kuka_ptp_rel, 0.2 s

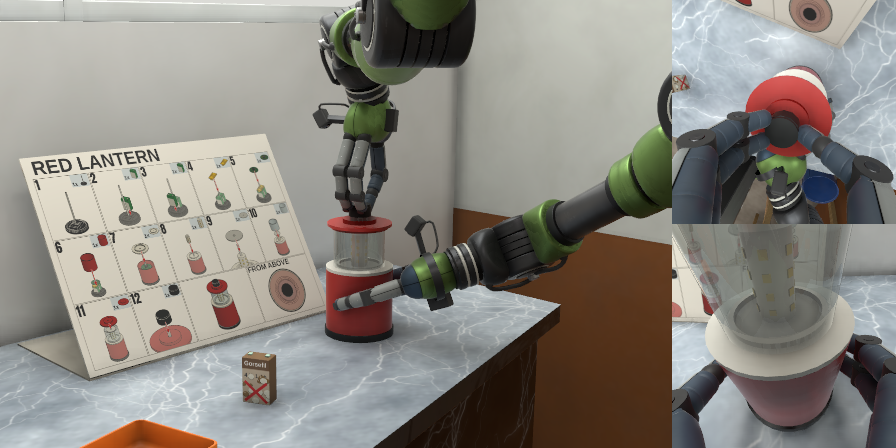R joints 7 -1 60 90 -57 -12, 568 -144 717, 90 19 -38, 21 -98 -1, 88, tips 0 -52 145, 12 53 147, -12 53 147. L joints -35 35 58 19 -70 138, 577 -145 852, -5 18 -98, 28 -94 -18, 22, tips 0 20 145, 12 -19 146, -12 -19 146. Torso joints 647. Base. Camera -336 787 1095, 70 -68 -21, -69 -72 0

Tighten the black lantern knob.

R: GRIP(72.9)
L: PTP_REL {A1 0.48, A2 2.77, A3 -4.89, A4 5.02, A5 -9.76, A6 -23.49}
L: GRIP(7.0)
